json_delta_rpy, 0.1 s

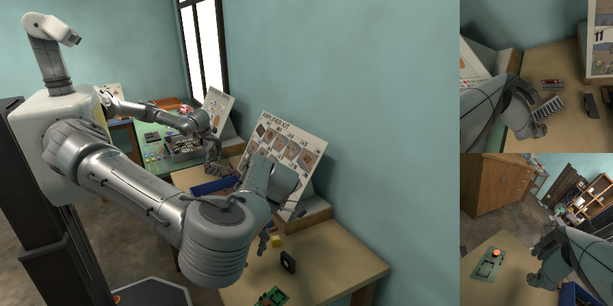R 427 -366 100, 0 2 -100, -100 -7 0, 37, tips 14 24 134, 26 77 135, 7 77 135, -11 43 71. L 532 263 85, -25 -18 -95, -78 -55 31, 50, tips 13 -17 134, 26 -84 135, 7 -84 135, -11 -44 71. Base. Camera 214 -849 684, 31 84 -44, 92 -38 -8

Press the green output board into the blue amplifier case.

{"right": {"position": {"x": -1.5, "y": -21.5, "z": -2.8}, "rotation": {"roll": -0.4, "pitch": 0.0, "yaw": 3.3}, "grip": 0.36}, "left": {"grip": 0.49}}
